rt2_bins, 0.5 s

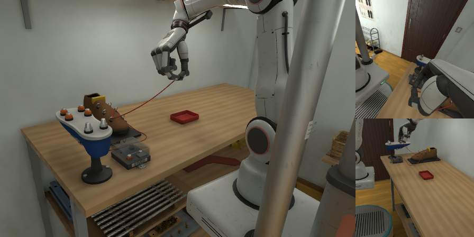R 432 50 247, -32 -6 -94, -18 98 0, 0, tips 25 54 155, 26 75 157, 9 62 96, -14 59 85, -30 57 78. Base. Camera -251 546 445, 75 -55 -37, -58 -82 4

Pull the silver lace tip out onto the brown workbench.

0 136 140 62 133 103 124 255 128 128 128 128 128 128 128 128 128 128 128 128 128 128 128 128 128 128
